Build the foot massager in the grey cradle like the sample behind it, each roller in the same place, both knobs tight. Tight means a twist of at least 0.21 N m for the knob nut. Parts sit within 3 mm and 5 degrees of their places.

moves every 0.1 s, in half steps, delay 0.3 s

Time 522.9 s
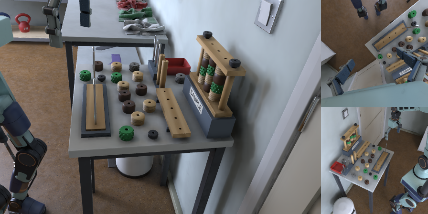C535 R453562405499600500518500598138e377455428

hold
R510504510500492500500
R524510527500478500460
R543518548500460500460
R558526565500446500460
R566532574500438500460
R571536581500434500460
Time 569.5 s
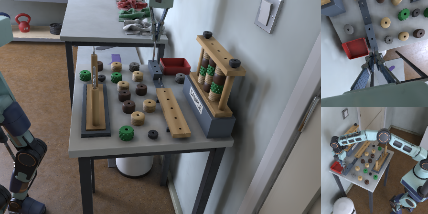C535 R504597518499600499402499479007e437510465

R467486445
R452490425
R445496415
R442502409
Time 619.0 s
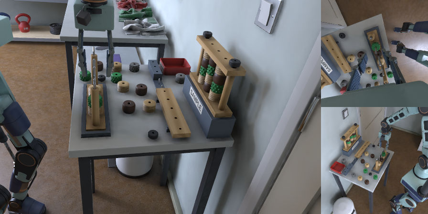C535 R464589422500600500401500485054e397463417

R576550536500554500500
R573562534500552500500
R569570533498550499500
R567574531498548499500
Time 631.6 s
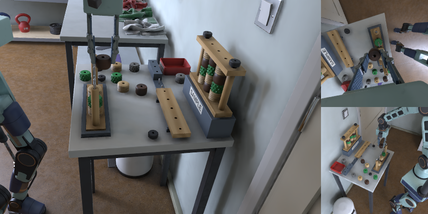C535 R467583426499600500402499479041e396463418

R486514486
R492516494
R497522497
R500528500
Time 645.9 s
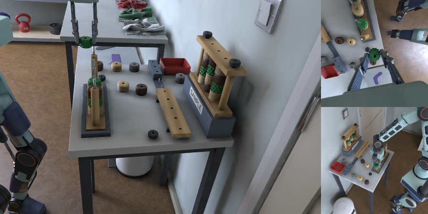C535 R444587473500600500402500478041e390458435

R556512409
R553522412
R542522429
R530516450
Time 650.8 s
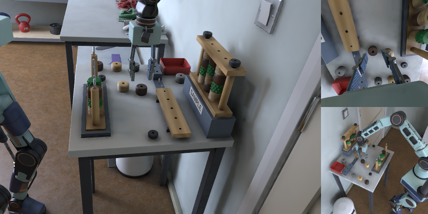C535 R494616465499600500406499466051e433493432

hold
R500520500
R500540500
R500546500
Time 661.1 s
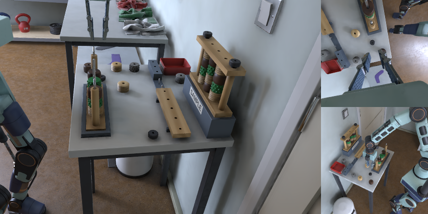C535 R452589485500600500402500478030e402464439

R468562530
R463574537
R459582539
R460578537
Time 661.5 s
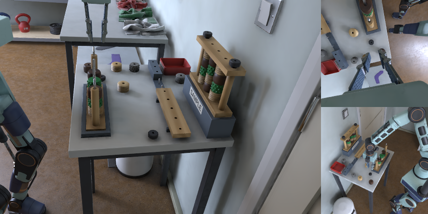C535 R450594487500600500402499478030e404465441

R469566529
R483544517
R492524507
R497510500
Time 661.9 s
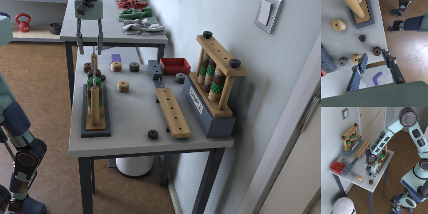C535 R441611495499600500402499478052e411471451

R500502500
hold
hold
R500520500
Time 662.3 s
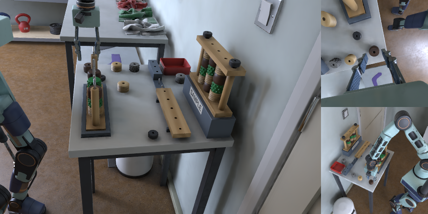C535 R439617497500600500402500478052e414474455

R502540501
R503546500
R502536501
R500522500
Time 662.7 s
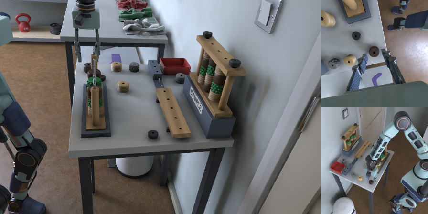C535 R439620497500600500402500478052e415475456

hold
hold
R500498497500500500478
hold
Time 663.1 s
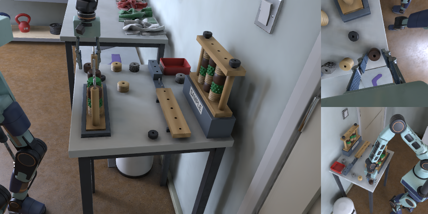C535 R439627498500600500402499478052e419480460

R500500500
hold
hold
hold
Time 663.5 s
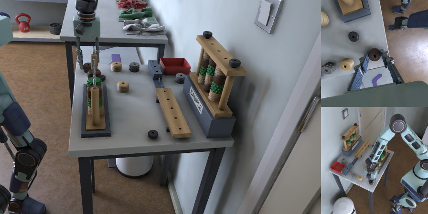C535 R439627497500600500402500478042e418480460

R501474498
R501444496
R505418484
R511406470
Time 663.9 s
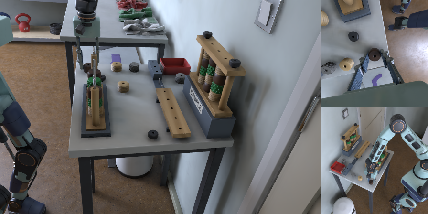C535 R439626497500600500402499478041e418480460

R517406460
R522408454
R524412448
R525414443
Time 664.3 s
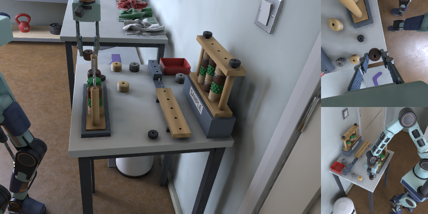C535 R441608493500600500402500478041e410470450

R527422435
R532430428
R536444421
R539460413
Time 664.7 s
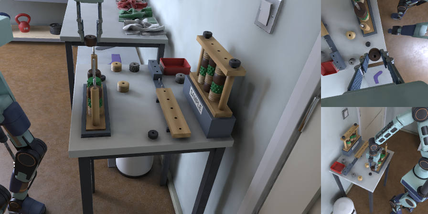C535 R446589481500600500402500478041e398462439

R541482407
R543500406
R541514405
R537520409
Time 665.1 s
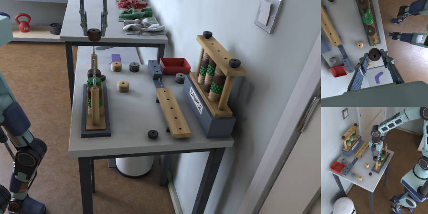C535 R454578464499600500402500478041e389458433

R530516431
R521512452
R512506476
R503502493
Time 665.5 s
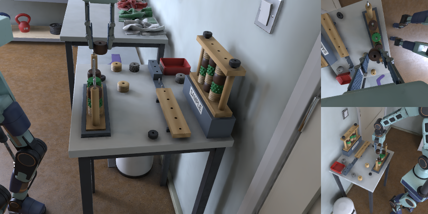C535 R462581444499600501402499478041e393460426

R501500498
hold
hold
R490502490
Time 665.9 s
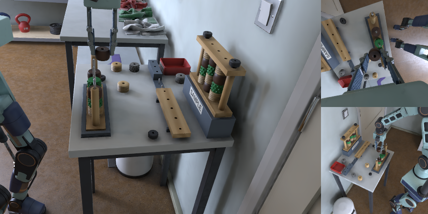C535 R464582439499600500402499478041e395461423

R481506482
R475508477
R476512478
R485514483
R492518491
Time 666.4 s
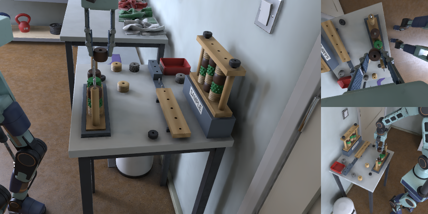C535 R463583437500600500402500478041e393461423

R498522499
R499528502
R500534500
R502540501
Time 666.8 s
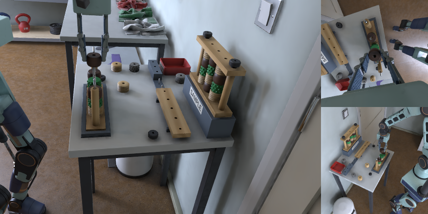C535 R459586434500600500402500478041e392460422

R502540501
R500536500500500500512
R500520500
R500508500
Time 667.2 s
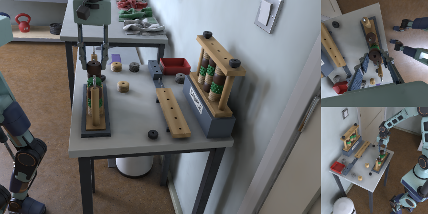C535 R459593434499600500402499478041e397463421

hold
hold
hold
R502472501
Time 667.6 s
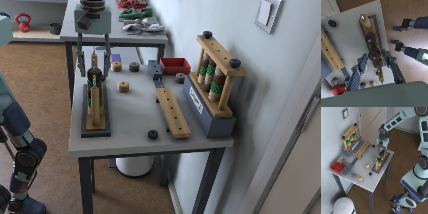C535 R459598434499600500402499478054e401465420

R503446505
R509440520
R520452539
R534474563
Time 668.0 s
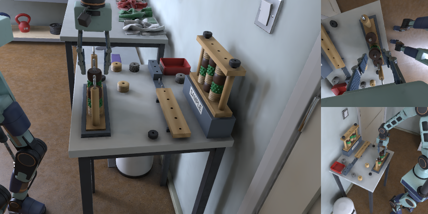C535 R460595434499600500402499478054e399464420

R544494579
R547520585
R546542583
R539566570
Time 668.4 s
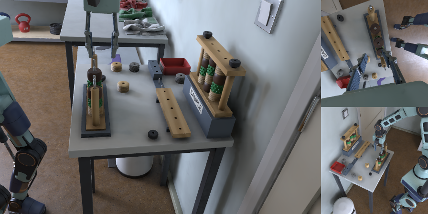C535 R465586444499600500402499478054e397462424

R532582559
R525590546
R519592536
R514576521
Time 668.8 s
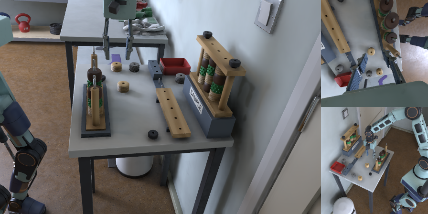C535 R474597461498600499402498478054e412470429

R507554508
R500530503
R500512500
hold
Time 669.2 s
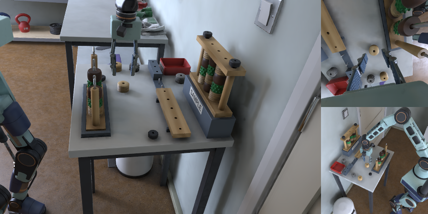C535 R478615468498600500402498478054e425482434

hold
hold
R500520500
R500538500
R500544500
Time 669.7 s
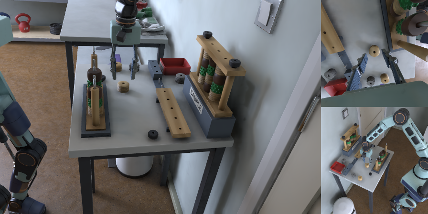C535 R478617468499600500402499478054e427484435

R500536500
R500522500
R500508500
hold
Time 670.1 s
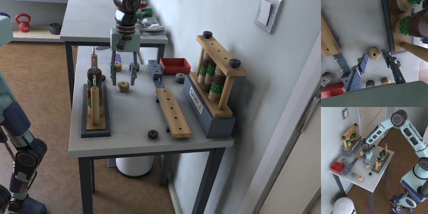C535 R478625468499600500402499478054e430488436

R498500499500500500476
R500500500
hold
hold
hold
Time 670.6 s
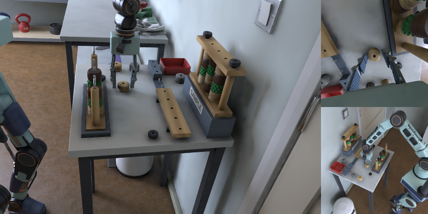C535 R478627468499600500402499478054e431489436

hold
hold
hold
R498478499
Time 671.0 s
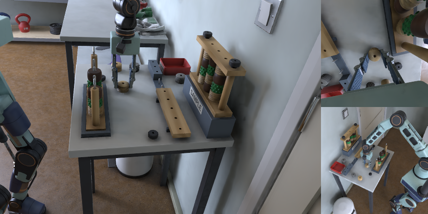C535 R478627468499600500402499478042e431489436

R497452497
R492426491
R486414486
R479410481
R475414477
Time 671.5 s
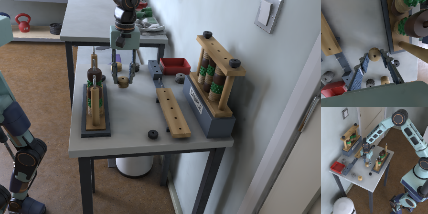C535 R477620467500600500402500478042e428486436

R471416472
R467418468
R462424461
R459436459
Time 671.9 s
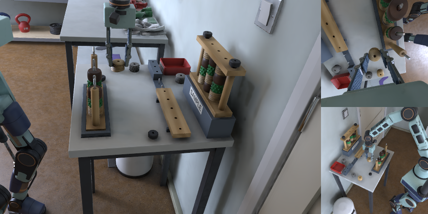C535 R473601463500600500402500478042e416474431

R464454465
R475472477
R487488487
R497496495
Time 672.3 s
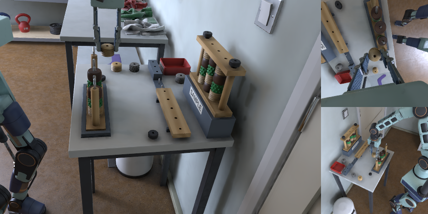C535 R464585455500600500402500478042e401463428

R498500499500500500500
hold
R500498500
hold
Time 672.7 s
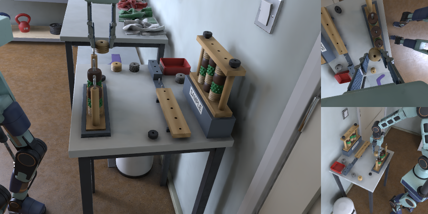C535 R462582452499600500402499478042e395461427

hold
hold
R492504491
R481506482
R475508477
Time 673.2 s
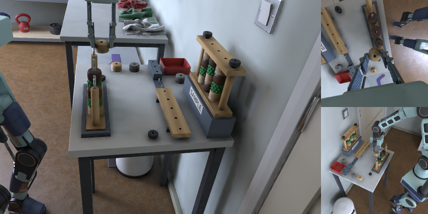C535 R462582452499600500402499478042e395461428

R479510478
R487516484
R493518492
R497522497
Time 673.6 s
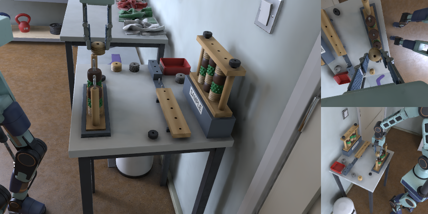C535 R458583449500600500402500478042e392460427

R497528500
R499536502
R500542500
R500540500
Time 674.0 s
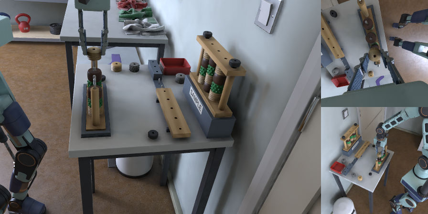C535 R456587447499600500402499478042e393460426

R500534500500500500512
R500520500
hold
R500500500
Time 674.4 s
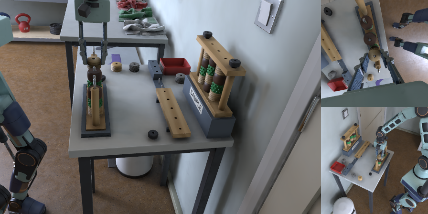C535 R456596447499600500402499478042e399463425

R500500500
hold
hold
R500474503
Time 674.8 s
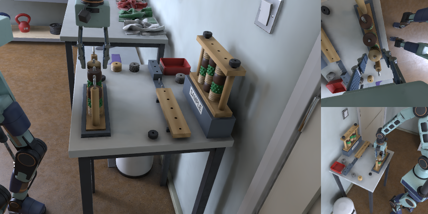C535 R456598447499600500402499478054e401464425

R501448508
R502436523
R506438541500500500497
R512452564500500500497
R514470581
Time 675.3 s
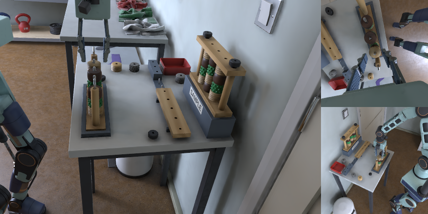C535 R456591448499600500402499478054e397462426

R515494592
R514512597
R515532592
R515544587
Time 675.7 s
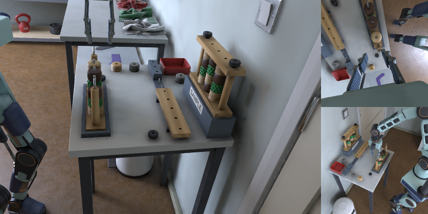C535 R459582463500600500402500478051e395460430

R513556580
R511564578
R512568571
R513570567
